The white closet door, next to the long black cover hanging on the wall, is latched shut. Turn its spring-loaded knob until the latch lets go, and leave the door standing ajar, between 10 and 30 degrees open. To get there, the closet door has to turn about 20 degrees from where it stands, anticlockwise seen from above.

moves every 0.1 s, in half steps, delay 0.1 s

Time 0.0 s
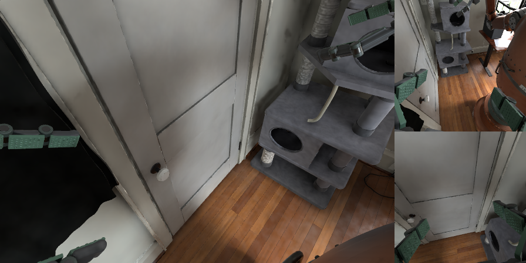C548 R575563372448555565568481570138e658599325 L462563282568556548543522413138e413586188

hold
R490508502498496502500
R476524508496490506500
R456546512494484512500 L500500500
R440566516492480516500
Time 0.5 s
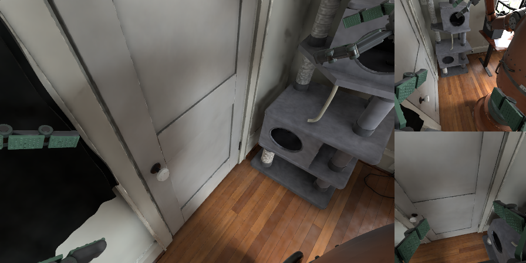C548 R573566373445555563566483573138e657600324 L461563282568556548544522413138e413586188

R424582516492478520500
R414592512492476520500
R408598506496478522500
R408602500498482520500
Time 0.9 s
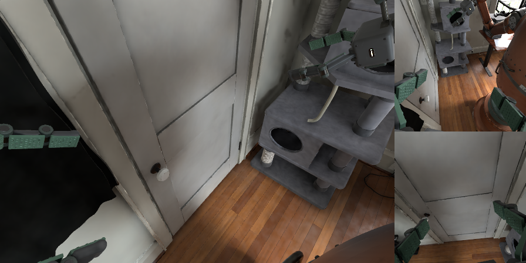C548 R559581376431552551557494582138e651615320 L462563282568556548543522413138e413586188

R408604494500488520500
R410602488500490518497
R410602482502494516500
R410602478504496516491e432584408
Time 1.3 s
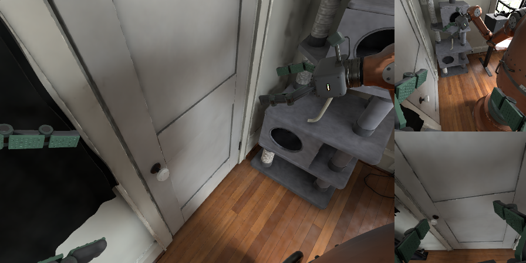C548 R543599375422543545551501586136e641632309 L462563282568556548543522413138e413586188

R412604474506500514500e430580396
R412602470508502514489
R414602468508504512500
R414602464510506512486
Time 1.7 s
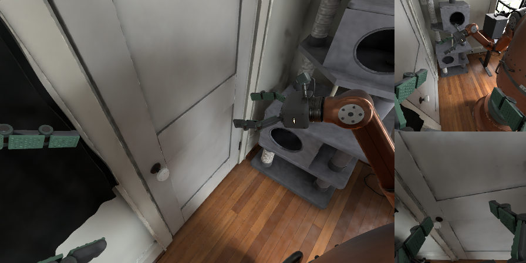C548 R527617371419535547550502586122e629646292 L461563282568556548543522413138e413586188

R414602462510508510500
R414602460510508510485
R416600460512510510500
R416600458512510510487
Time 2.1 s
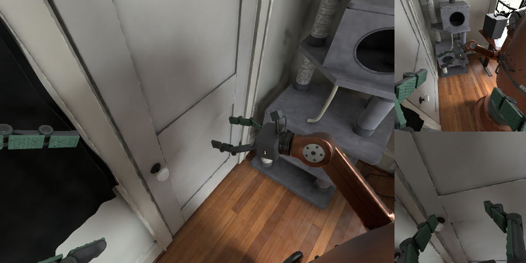C548 R512635364419526552554500584104e619653272 L461563282568556548543522413138e413586188

R416600456512510510500
R414600456512510510492
R414600456512510510500
R414600456512510510500
